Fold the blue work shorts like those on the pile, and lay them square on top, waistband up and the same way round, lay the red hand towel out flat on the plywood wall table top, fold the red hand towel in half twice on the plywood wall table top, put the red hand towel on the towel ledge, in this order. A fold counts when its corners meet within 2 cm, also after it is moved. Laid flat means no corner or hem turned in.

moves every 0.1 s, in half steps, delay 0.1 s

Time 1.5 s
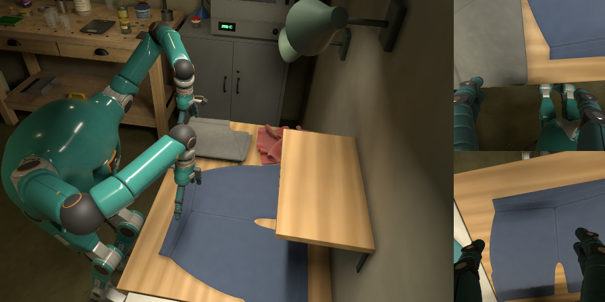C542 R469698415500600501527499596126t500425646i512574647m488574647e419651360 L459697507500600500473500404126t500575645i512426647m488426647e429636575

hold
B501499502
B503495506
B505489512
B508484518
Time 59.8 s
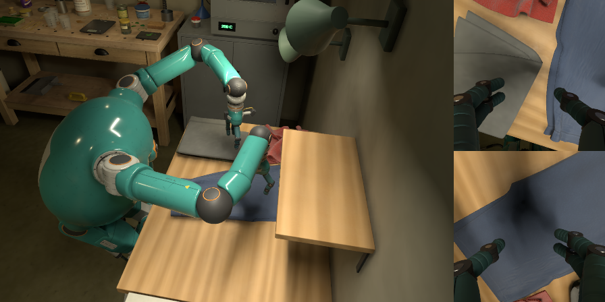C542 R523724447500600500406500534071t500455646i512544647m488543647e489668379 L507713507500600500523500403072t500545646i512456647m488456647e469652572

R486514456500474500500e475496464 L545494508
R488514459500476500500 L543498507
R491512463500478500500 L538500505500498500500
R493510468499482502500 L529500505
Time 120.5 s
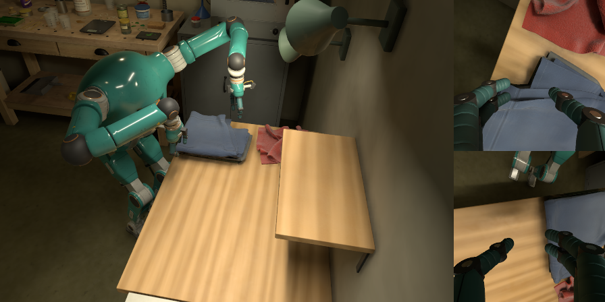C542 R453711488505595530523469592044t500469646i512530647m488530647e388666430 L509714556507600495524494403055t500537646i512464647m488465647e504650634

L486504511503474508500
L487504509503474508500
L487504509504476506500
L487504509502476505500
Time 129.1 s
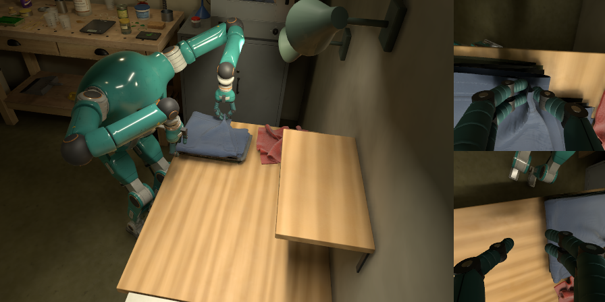C542 R453711488505595530523469592044t500469646i512530647m488530647e388666430 L495728565500600500599500483006t500512646i512489647m488489647e504653638

L505498498t500507500i500494500m500493500
L504498500t500506500i500494500m500494500
L506498501t500506500i500493500m500494500
L507500499t500505500m500495500
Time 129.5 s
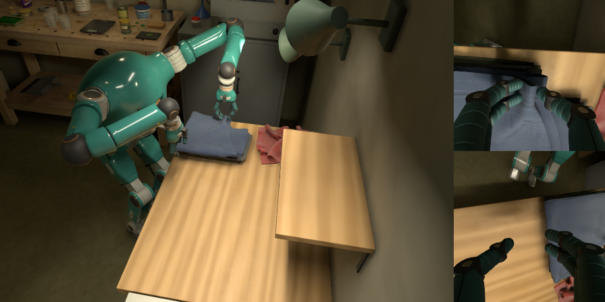C542 R453711488505595530523469592044t500469646i512530647m488530647e388666430 L496728564500600500599500483021t500520646i512482647m488482647e504653638

L505500498t500506500i500493500m500493500
L504498500t500505500
L504498500t500506500i500494500m500493500
L505498498
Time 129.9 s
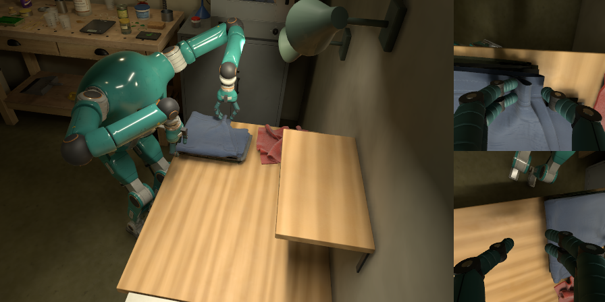C542 R453711488505595530523469592044t500469646i512530647m488530647e388666430 L497727564500600500599500483035t500527646i512474647m488474647e504653638

L504500500t500503500m500497500
hold
hold
L500500500
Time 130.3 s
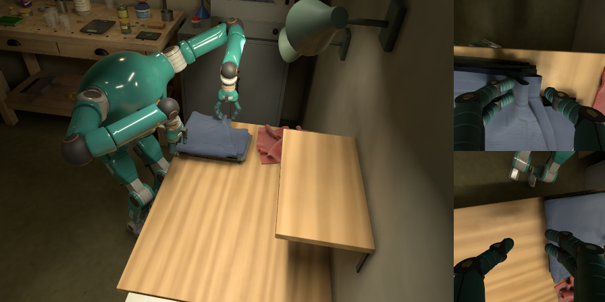C542 R453711488505595530523469592044t500469646i512530647m488530647e388666430 L498727564500600500599500483044t500531646i512470647m488470647e504653638

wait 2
L500494500
L502486501e496490500
L503482499
L503480499
L504482502
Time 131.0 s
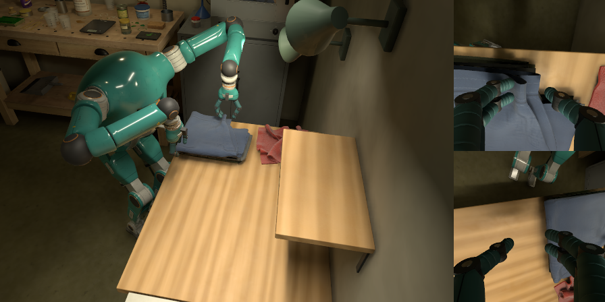C542 R453711488505595530523469592044t500469646i512530647m488530647e388666430 L499724564500600500599500483044t500531646i512470647m488470647e503651638

L504480502
L502482501
L503486499
L503492499
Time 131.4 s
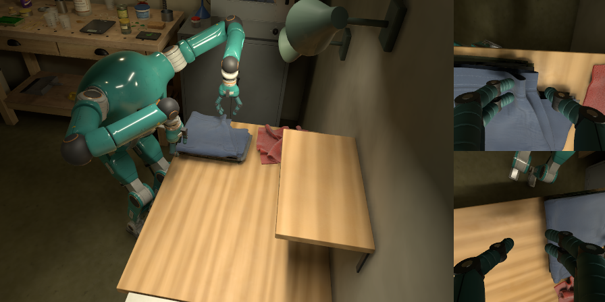C542 R453711488505595530523469592044t500469646i512530647m488530647e388666430 L499720565500600500599500483044t500531646i512470647m488470647e502651639

hold
hold
L496506500
L493512501501500498500
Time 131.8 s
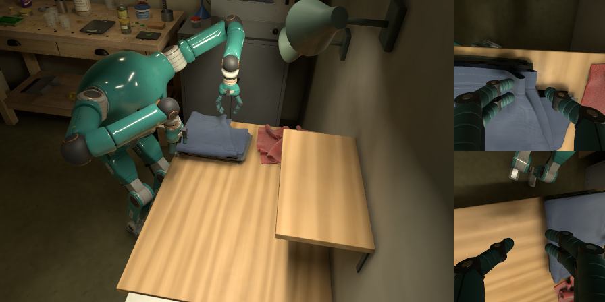C542 R453711488505595530523469592044t500469646i512530647m488530647e388666430 L499719564500600500599500483044t500531646i512470647m488470647e502651639

L493516501499500497500
L496518500499500497500
L498518499499500497500
L503516499
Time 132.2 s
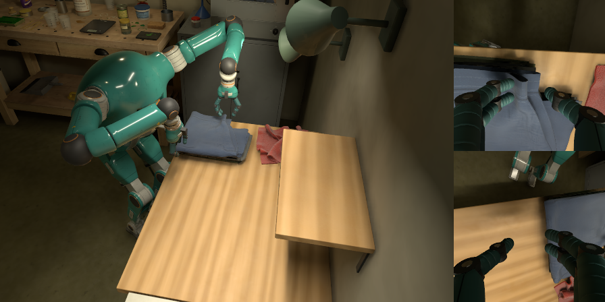C542 R453711488505595530523469592044t500469646i512530647m488530647e388666430 L498723565502600500599498483044t500531646i512470647m488470647e503651639

L510514498
L517512497
L519512498
L519512498501500498500
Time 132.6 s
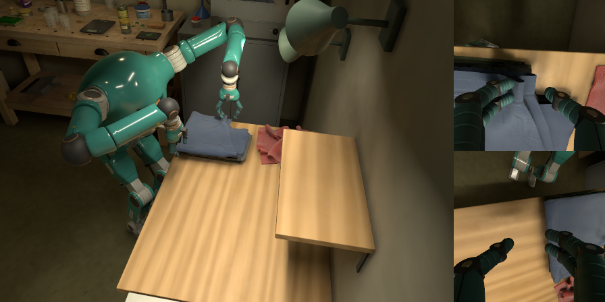C542 R453711488505595530523469592044t500469646i512530647m488530647e388666430 L501726564502600499599498483044t500531646i512470647m488470647e504652638

L519512498
L517510497
L514508498
L510506498
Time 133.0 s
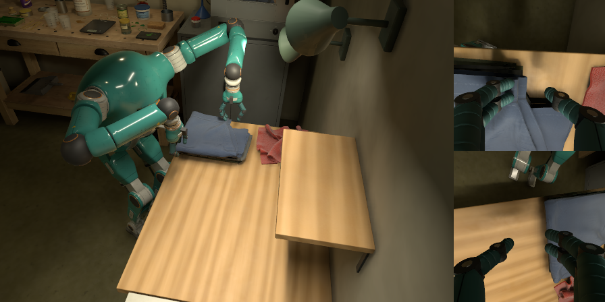C542 R453711488505595530523469592044t500469646i512530647m488530647e388666430 L504729563503600500599497483044t500531646i512470647m488470647e504653637

L505504498
hold
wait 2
L500504500
L500506500
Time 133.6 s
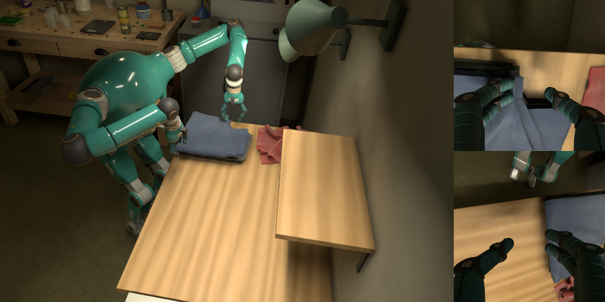C542 R453711488505595530523469592044t500469646i512530647m488530647e388666430 L505729563503600500599497483044t500531646i512470647m488470647e505654637

hold
Lm500501500
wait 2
L502504501
L502506501i500499500m500502500
hold
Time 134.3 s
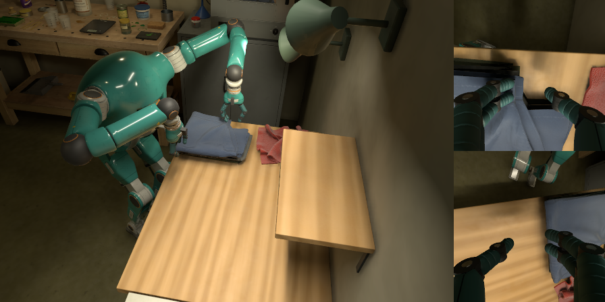C542 R453711488505595530523469592044t500469646i512530647m488530647e388666430 L505730563502600500599498483044t500531646i512470647m488469647e505654637

hold
hold
L500504500
L500506500
Li500501500m500503500
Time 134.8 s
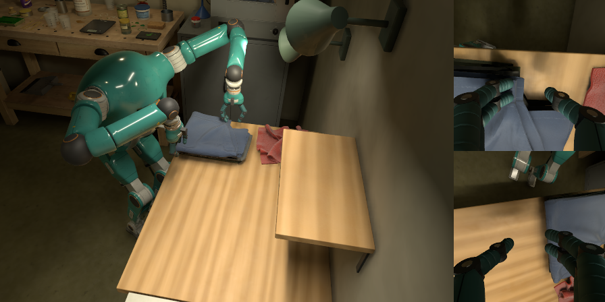C542 R453711488505595530523469592044t500469646i512530647m488530647e388666430 L505730563502600500599498483045t500531646i512469646m488469647e505654637

hold
L503504499
hold
Lm500503499
L503506499
hold
L502506501
Li500501500
Lm500501500
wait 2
L503506499m500501501
L503508499i500501501
Lm500501501
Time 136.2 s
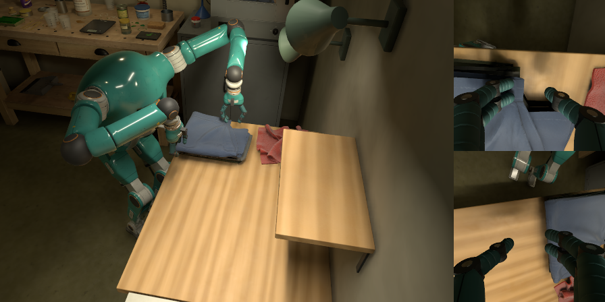C542 R453711488505595530523469592044t500469646i512530647m488530647e388666430 L505731563502600500599498483044t500531646i512470646m488471646e505654637

hold
Lm500500501
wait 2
L502504501
L502498501
L502494501m500499501e496490500
L503488499
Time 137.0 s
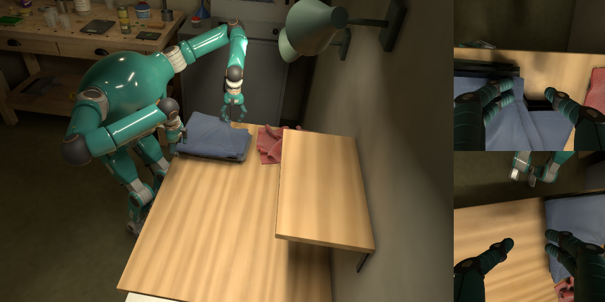C542 R453711488505595530523469592044t500469646i512530647m488530647e388666430 L505730563502600500599498483044t500531646i512470647m488470647e505654637

L504480497
L506474496m500500499
L509474495i500500499
L509476495
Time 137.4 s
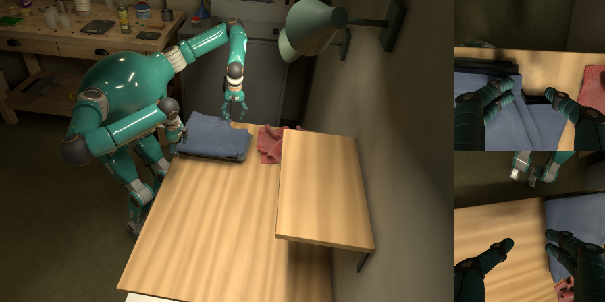C542 R453711488505595530523469592044t500469646i512530647m488530647e388666430 L506726563503600500599497483044t500531646i512471647m488470647e504652637

L504486495
L501496498i500499500
hold
hold
L504496495500506500500t500497499i500501500m500501500
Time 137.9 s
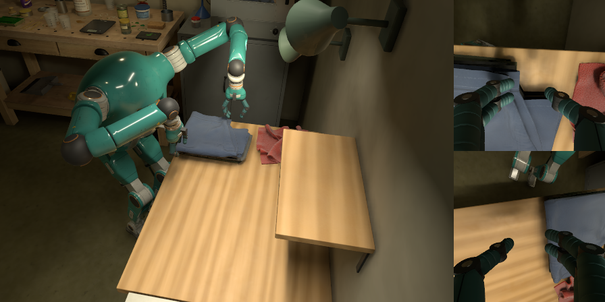C542 R453711488505595530523469592044t500469646i512530647m488530647e388666430 L507723562503600500599497483044t500531646i512470646m488470647e504652637

L506494492499516502500t500494498i500504499m500504499
L510490487501524503500t500498500i500501500m500502500
L514488484502530501500t500495499i500504499m500505499
L514488480500534500500t500502501i500500501m500500501
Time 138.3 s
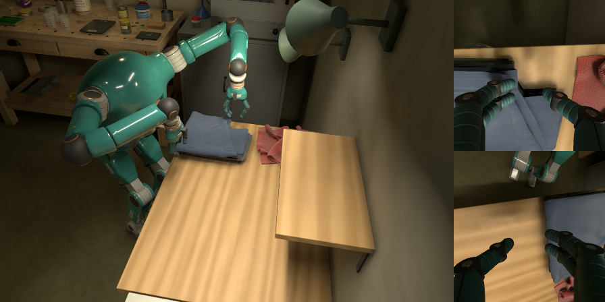C542 R453711488505595530523469592044t500469646i512530647m488530647e388666430 L509722561502600500596498473038t500527644i512472646m488472646e504651635

L515490478499536502500
L515494478502536501500
L515498478500536500500
L515500478500536500500e507496477
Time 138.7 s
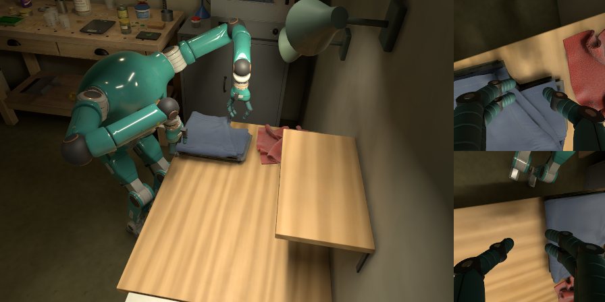C542 R453711488505595530523469592044t500469646i512530647m488530647e388666430 L512720556500600500585500448039t500528645i512472647m488472647e506651630

L516500476500536500500e506494474
L514502476500536500500
L514504476500536500500
L514504476498536499500
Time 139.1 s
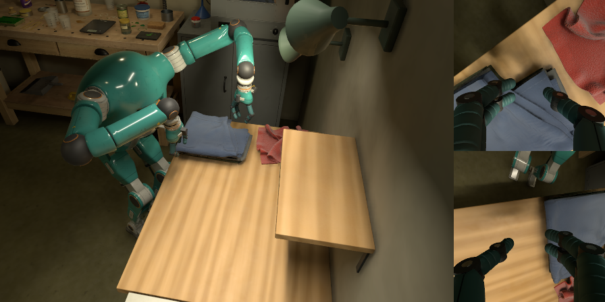C542 R453711488505595530523469592044t500469646i512530647m488530647e388666430 L515720551500600500568501427040t500529645i512472647m488472647e508651625

L514506476499536497500
L515508474499534497500
L512510475500532500500
L509508480500526500500
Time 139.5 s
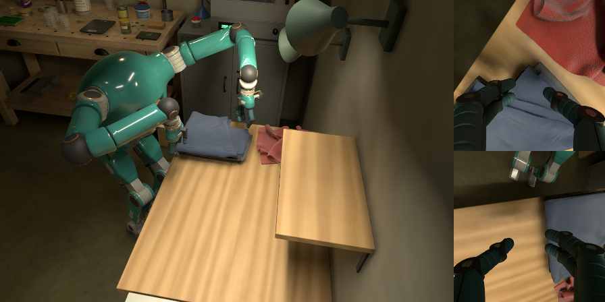C542 R453711488505595530523469592044t500469646i512530647m488530647e388666430 L518721545500600500545500411040t500529645i512472647m488472647e510652620

L507508486500518500500
L503504493500510500500
hold
hold
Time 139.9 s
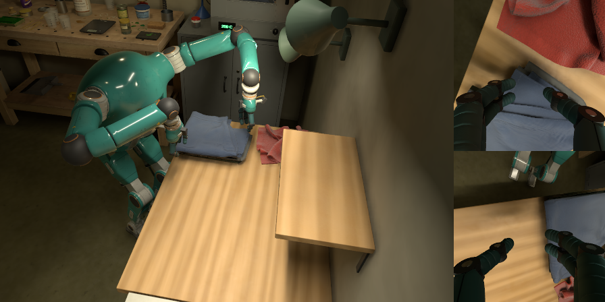C542 R453711488505595530523469592044t500469646i512530647m488530647e388666430 L520722542500600500531501405040t500529645i512472647m488472647e511654616

L500504500502504496500
L500508500503508493500
L500512500505512489500
L500516500508516488500
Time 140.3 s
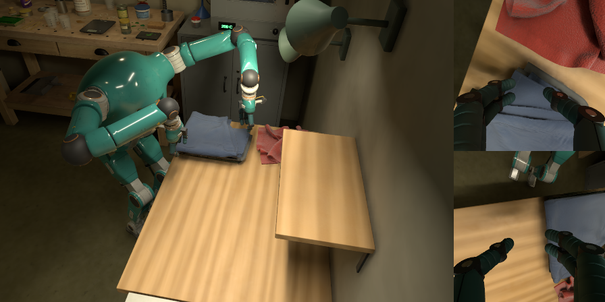C542 R453711488505595530523469592044t500469646i512530647m488530647e388666430 L520723542502600502528501404040t500529645i512472647m488472647e511654615

L500516500508516488500
L500516500508516488500
L501516498508516488500e500494482
L501516498507514490500
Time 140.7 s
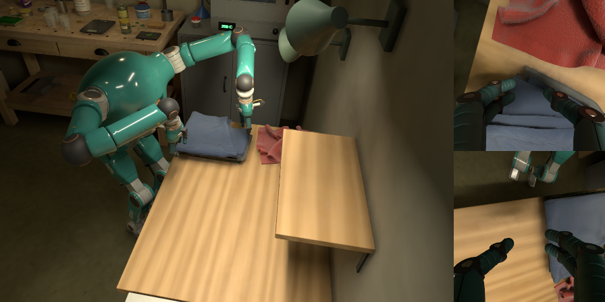C542 R453711488505595530523469592044t500469646i512530647m488530647e388666430 L520727542513599507515505401040t500529645i512472647m488472647e511653611

L500514500507512490500
L499512502506510492500
hold
L500502500501502498500
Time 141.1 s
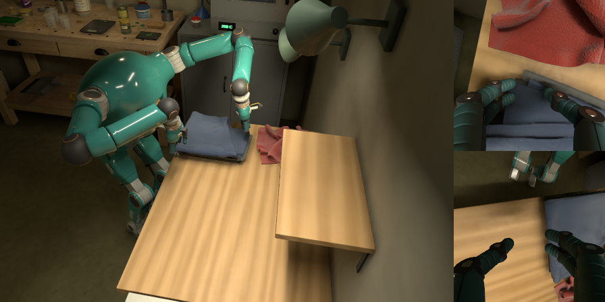C542 R453711488505595530523469592044t500469646i512530647m488530647e388666430 L520730542520597510508509401040t500529645i512472647m488472647e511653609

L500500500500502500500
hold
hold
L502504501
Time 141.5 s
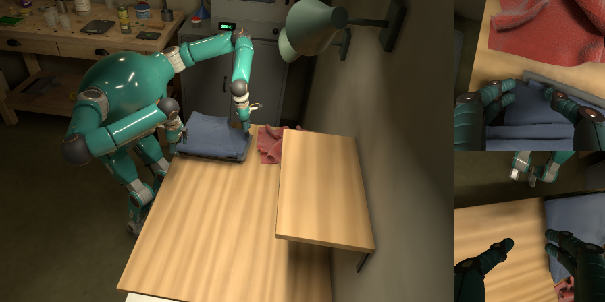C542 R453711488505595530523469592044t500469646i512530647m488530647e388666430 L520730542521597510507509401040t500529645i512472647m488472647e511653609

L502508501
L502506501
hold
hold
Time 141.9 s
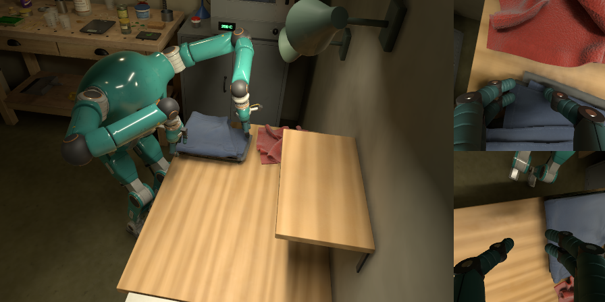C542 R453711488505595530523469592044t500469646i512530647m488530647e388666430 L521731542521597510507509401040t500529645i512472647m488472647e511654609

L500502500
hold
L500502500
hold
hold
L500504500t500501500
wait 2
L500506500
L499508502
Lt500502501m500500499
hold
Lt500502501
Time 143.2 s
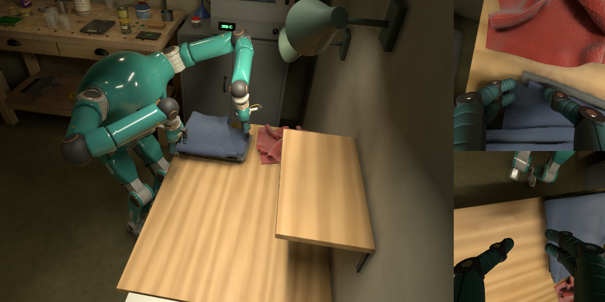C542 R453711488505595530523469592044t500469646i512530647m488530647e388666430 L521731542521597509507508401039t500528645i512472647m488472646e512654609

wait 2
L501506503t500499500i500502499m500501500
L501506503504498502500t500492498i500507498m500506499
L500506504t500483495i500514496m500513497
Lt500474490i500520494m500520494
L500502504504500502500t500475489i500520493m500520493
